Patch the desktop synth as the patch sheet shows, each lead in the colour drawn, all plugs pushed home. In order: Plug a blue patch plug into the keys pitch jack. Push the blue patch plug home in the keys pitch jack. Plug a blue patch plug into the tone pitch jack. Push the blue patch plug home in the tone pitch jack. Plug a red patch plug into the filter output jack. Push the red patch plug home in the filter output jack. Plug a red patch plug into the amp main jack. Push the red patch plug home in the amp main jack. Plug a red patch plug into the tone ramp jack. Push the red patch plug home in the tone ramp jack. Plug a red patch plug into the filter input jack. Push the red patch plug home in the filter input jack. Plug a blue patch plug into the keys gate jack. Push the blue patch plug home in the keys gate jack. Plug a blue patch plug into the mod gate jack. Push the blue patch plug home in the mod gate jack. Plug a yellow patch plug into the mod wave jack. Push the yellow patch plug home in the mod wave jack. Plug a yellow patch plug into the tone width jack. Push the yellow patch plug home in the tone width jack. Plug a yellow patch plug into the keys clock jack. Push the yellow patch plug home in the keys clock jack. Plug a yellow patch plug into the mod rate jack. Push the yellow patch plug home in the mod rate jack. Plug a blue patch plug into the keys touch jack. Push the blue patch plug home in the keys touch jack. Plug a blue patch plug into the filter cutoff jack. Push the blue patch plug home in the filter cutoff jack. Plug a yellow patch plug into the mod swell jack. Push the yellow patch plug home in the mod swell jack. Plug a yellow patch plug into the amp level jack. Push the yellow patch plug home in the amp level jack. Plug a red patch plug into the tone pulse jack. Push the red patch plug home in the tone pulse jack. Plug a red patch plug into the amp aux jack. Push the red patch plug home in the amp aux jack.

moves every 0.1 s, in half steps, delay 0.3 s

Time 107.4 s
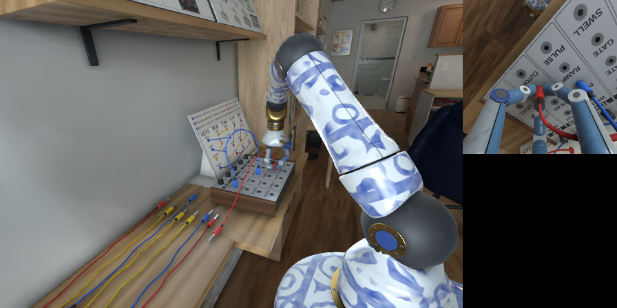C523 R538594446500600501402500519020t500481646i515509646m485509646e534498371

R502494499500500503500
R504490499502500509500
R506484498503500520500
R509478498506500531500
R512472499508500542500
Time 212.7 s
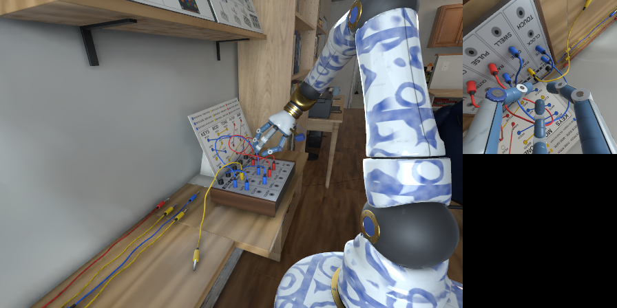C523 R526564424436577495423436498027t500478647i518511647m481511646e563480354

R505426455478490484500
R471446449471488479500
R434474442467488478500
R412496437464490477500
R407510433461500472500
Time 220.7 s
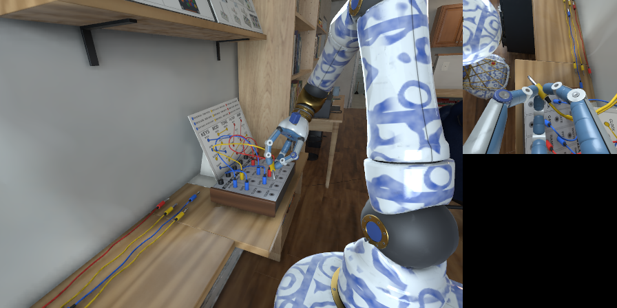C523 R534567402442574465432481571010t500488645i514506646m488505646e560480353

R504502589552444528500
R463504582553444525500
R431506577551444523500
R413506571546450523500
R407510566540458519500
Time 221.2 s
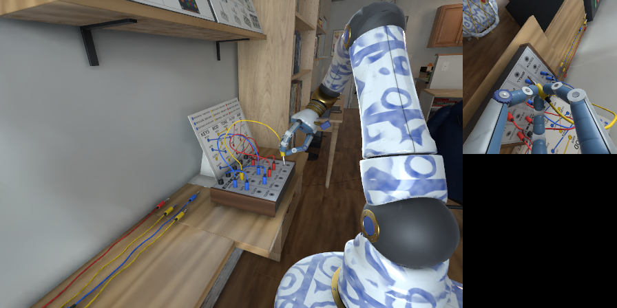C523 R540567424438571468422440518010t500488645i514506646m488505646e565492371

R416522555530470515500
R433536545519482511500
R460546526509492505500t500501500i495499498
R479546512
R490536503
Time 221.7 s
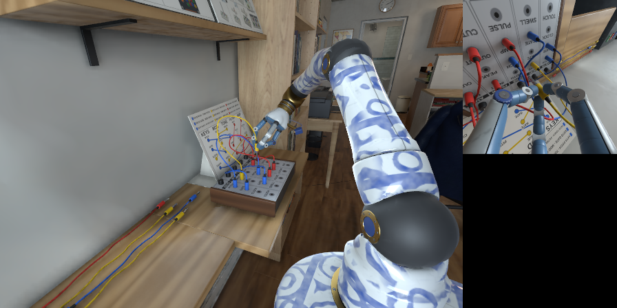C523 R518571441438571468437430466010t500488645i514506646m488505646e560505384

R496524501
hold
R500502500
hold
hold
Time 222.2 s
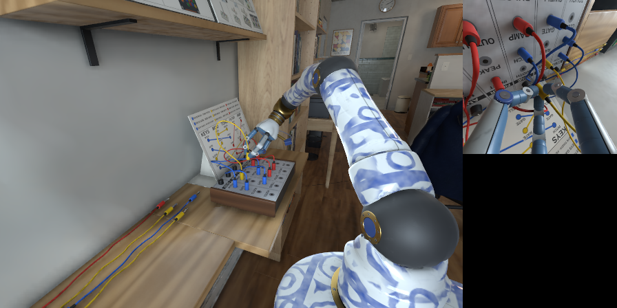C523 R514581444437571469439430463010t500489645i514506646m488505646e559509386

hold
R499510498
R500520497501500502500
R500524497
R502522499
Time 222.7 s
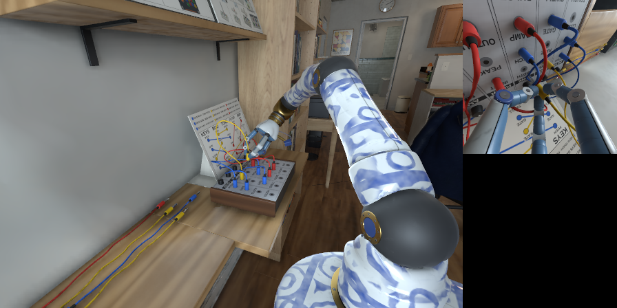C523 R514582444437571469439430463010t500489645i514506646m488505646e559509386

R500520500
R500520500
R500520500
R500516500
R500508500
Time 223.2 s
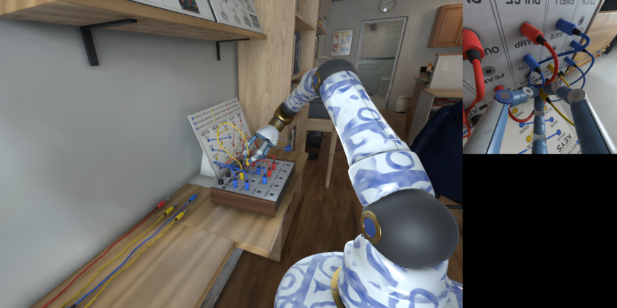C523 R514587443437571469440430462010t500490645i514506646m488506646e560511388

Rm505498498
hold
hold
Rt500498500m504498498
Rt500495501i499500499m500500499
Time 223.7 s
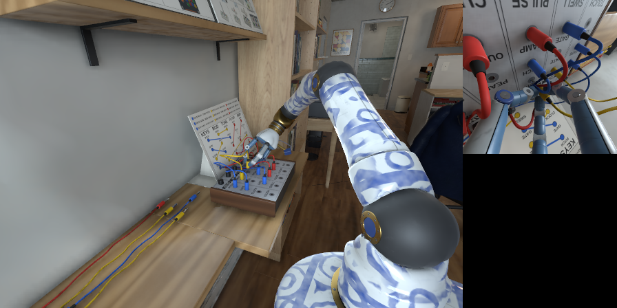C523 R514589443437571469440430462010t500490645i514507646m488506646e560512388

Rt500491502i502502500m496503500
Rt500491502i503503500m495503500
Rt500492501i503503500m496503500
Rt500494501m496502500
R497498500505500491500
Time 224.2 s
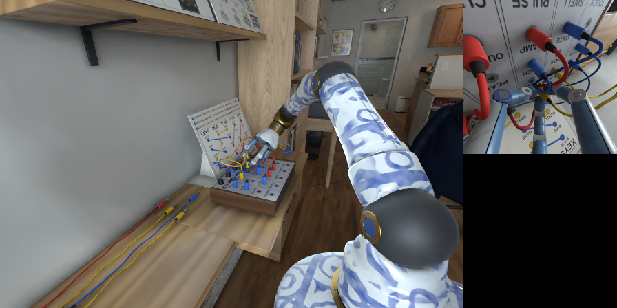C523 R514590443437571469439430462018t500484646i515508646m485509646e560512388

R493496498513502475500t500497501e462464474
R489494496518502461500
R488494494523500451500m501499501
R487494493525500447500m501499500
R487494493524500446500t500500501
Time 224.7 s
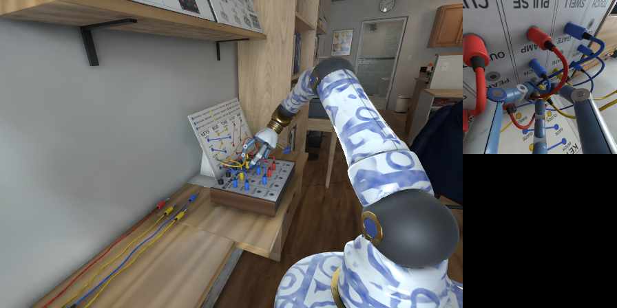C523 R514590443446580474431440459026t500479647i517510646m481511646e553506383

R488496494523500449500t500501500
R488496494521500453500t500502500
R491496495516500465500t500507499i497498500m504498500
R493496498509500483500
R498498501t500506499m504498500
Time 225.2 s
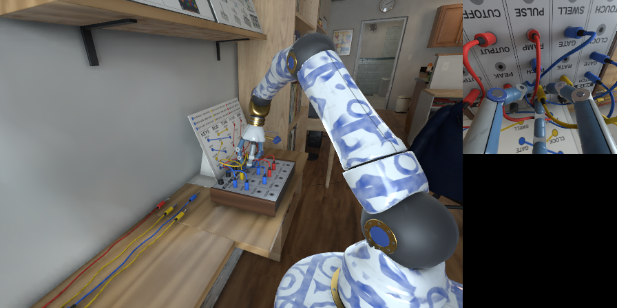C523 R512589442488599494414487450025t500478647i517510646m482510646e536497371

Rt500505500i497498500m504498500
Rt500505500i497498500m504498500
Rt500504500i497498500m504498500
Rt500501500i501500500m502499500
Rt500512494i485491492m515491491
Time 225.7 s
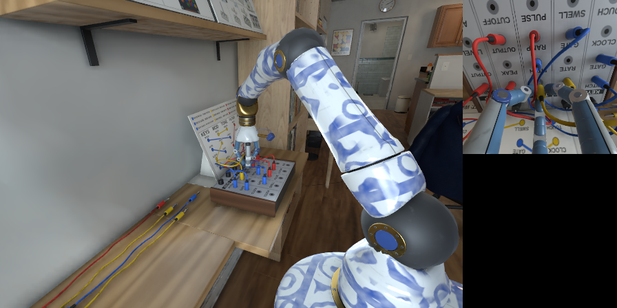C523 R512588442500600500413500450013t500487647i514508646m487507647e533497368

Rt500524485i471483479m529483477
Rt500527481i467481473m532481471
R500504500m532482472
R500510500t500526482i468481473m532482472
R500516500t500527481i466480470m534481469
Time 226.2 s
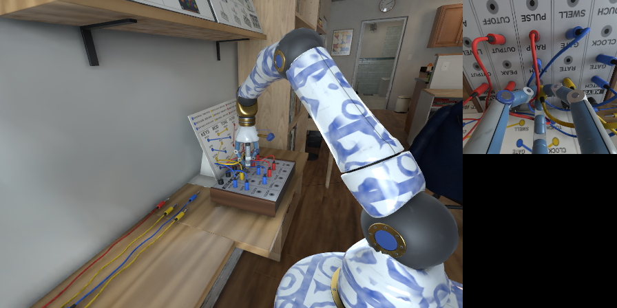C523 R512588442500600500413500450007t500490646i512507646m490505646e533497368

R500526500t500528480i464479468m535480467
R500534500
R500540500
R499544498
R498538497
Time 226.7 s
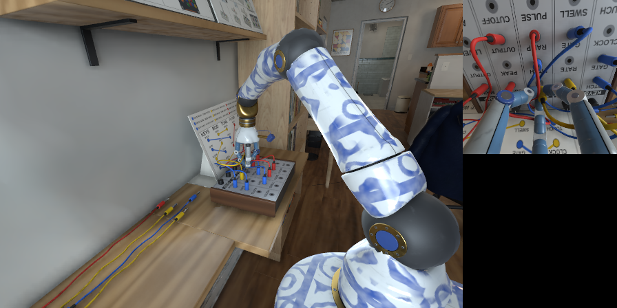C523 R512589442500600501413500450006t500491645i512507645m490505645e533497369

R498532497
hold
hold
hold
R499510498
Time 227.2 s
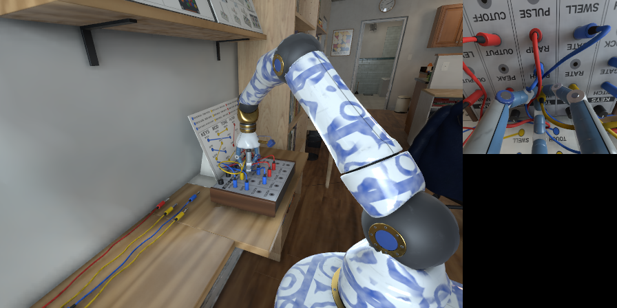C523 R512594443500600501413500450006t500491645i511507645m490504645e533498370

R499500498500500500500i466480470m535481469
R500500500t500520487i473484480m527486479
Rt500503496i491495494m508496494
Rt500491501i504503501m494505501
Rt500489501i506504501m492506501
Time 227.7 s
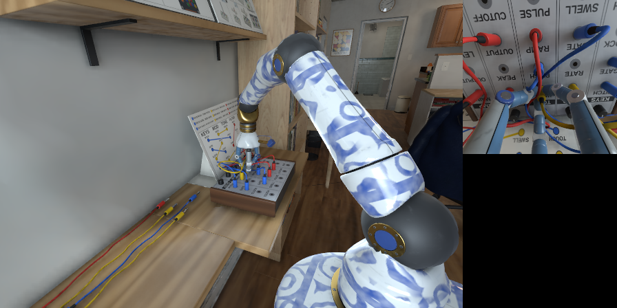C523 R512594443499600501413500450006t500490645i511507645m490504645e533498370

R500500500t500490502i507505502m492507502
Rt500492501i505503501m495504501
Ri501501501m499501501
R500498500t500497500i501500500m499500500
R500490500i500499500
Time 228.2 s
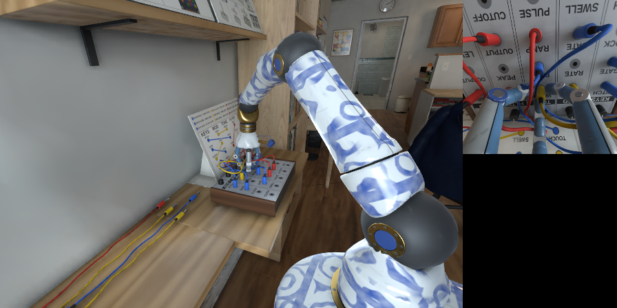C523 R512594443500600501413500450025t500479647i518510646m482510647e533498370

R503478500t500500501
R504468502
R503464500t500502500
R503466500
R503474500t500502499
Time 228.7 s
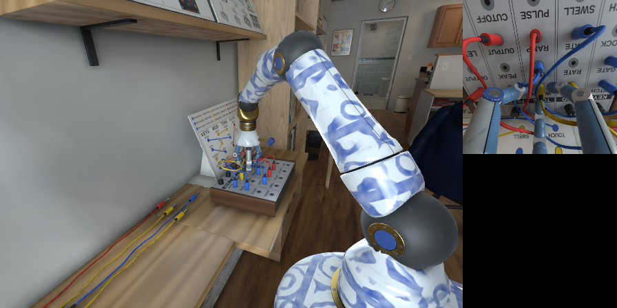C523 R513590443500600501413500450029t500476647i519510647m481511647e534497369

R501484502
Rt500501500
hold
hold
hold
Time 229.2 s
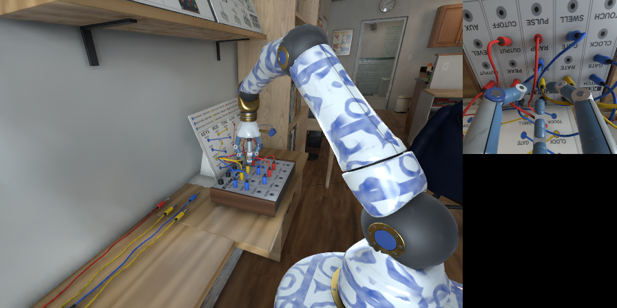C523 R513584443499600501413500450027t500478646i519510647m481511647e534495368

hold
hold
hold
hold
R504498502498500504500
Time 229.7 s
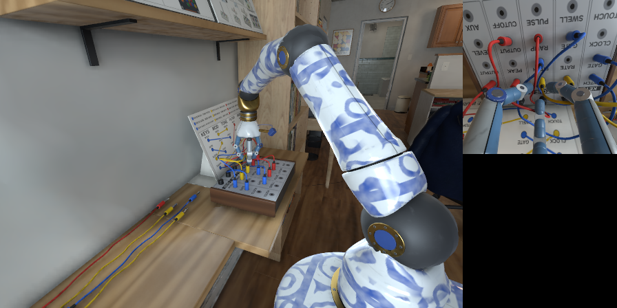C523 R513584443500600501413500450027t500478647i519510647m481511647e534495368

R507494502496500508500
R509492505491500517500
R512490506485500530500m501500500
R515492509481500540500i500501500
R513492507479500547500
R515492506477500551500e557530544
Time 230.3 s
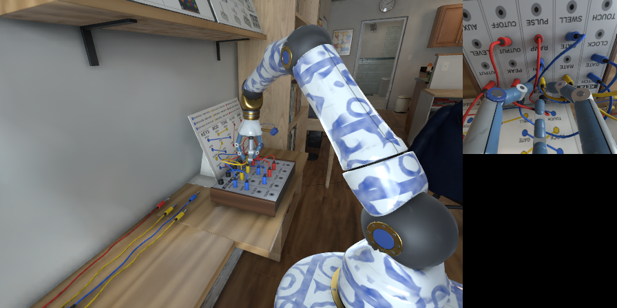C523 R514583444490599496414489450027t500478647i519510647m481511647e540496371

R518488506477500549500
R527474509482498539500
R541462506486498531500
R557448491492500519500
R570438478
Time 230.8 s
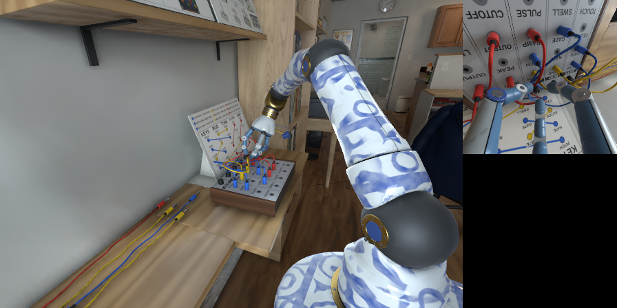C523 R517579445451584477427447457027t500478647i519511647m482511647e555503382

R577432462497500502500
R578428454498498501500
R567420453499494498500
R547414453498488497500
R514426453498482497500
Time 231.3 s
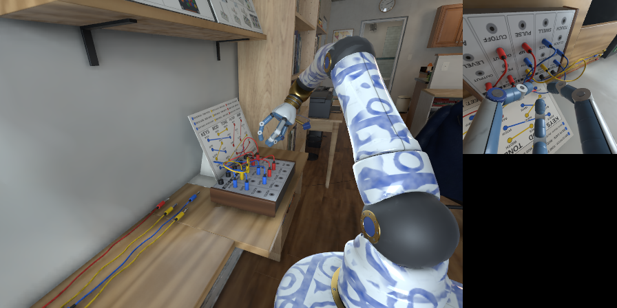C523 R534563440442577473434436460027t500478647i519511647m482511647e565496375

R480442449500478497500
R442466439500476497500
R417488430500474497500
R405500427502474496500
R399504427509476493500
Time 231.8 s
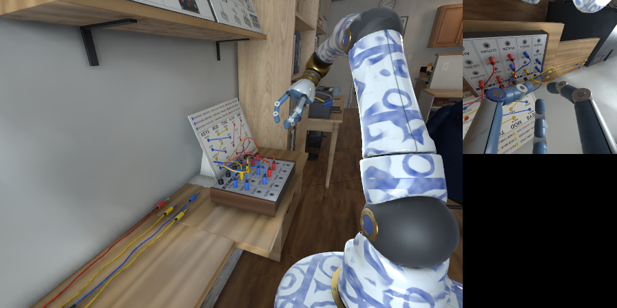C523 R539544426447578467439438451027t500478647i519511647m482511647e564487365

R400504424519478485500
R398506425527478479500
R397516433536478474500
R397530443541478471500
R397544453544480468500
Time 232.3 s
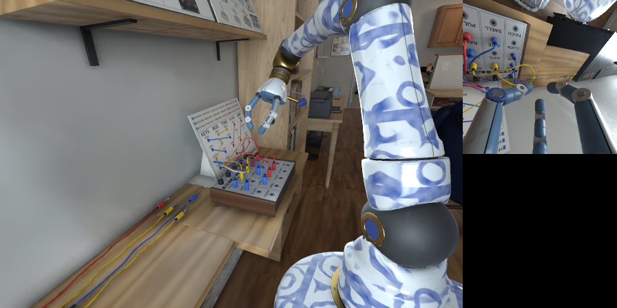C523 R513545406463586465447449432027t500478647i519511647m482511647e554478347

R399556465544484468500
R398564471544488468500
R398568473547494469500
R397570472548498470500
R399572472549500472500
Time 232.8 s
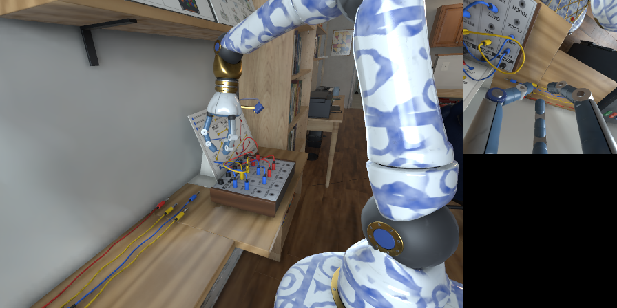C523 R486557393494600497454494411027t500478647i519511647m482511647e543477339

R403576474550502473500
R413578477550502476500
R434584481547500479500
R455588487542500482500
R476582496533500487500
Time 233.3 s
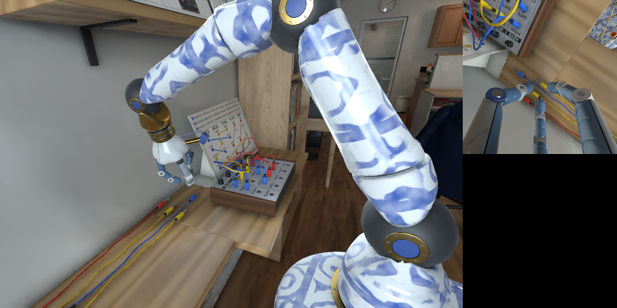C523 R460576387521590539461545419027t500478647i519511647m482511647e515489338

R493572501521500491500
R501550502
R503528500504500499500
R504512502
hold
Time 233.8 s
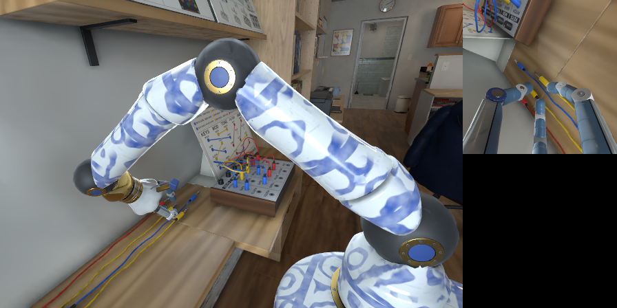C523 R451597385531571563470570436027t500478647i519511647m482511647e497505333

hold
hold
hold
R504506512
R510514523
R516520530
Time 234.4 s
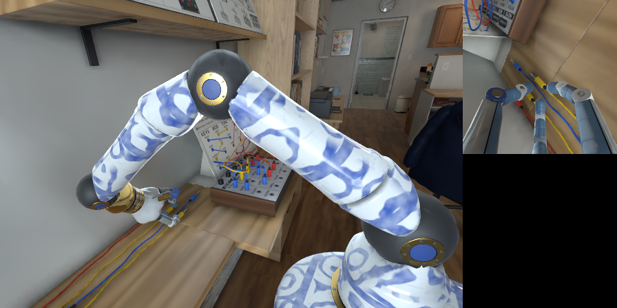C523 R451599385531570564470571437027t500478647i519511647m482511647e496506332

R517522532498502501500
R516522523
R513520513
R509520505
R507520499
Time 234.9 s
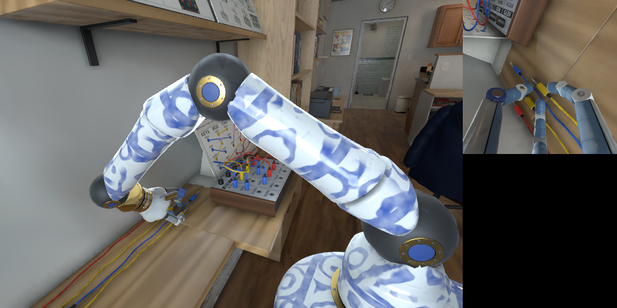C523 R455604392532571563469571436027t500478647i519511647m482511647e496507336

R504518499
R502514499
R501512502
Rt500506500i496501501m505501501
Rt500511500i491499501m509499501
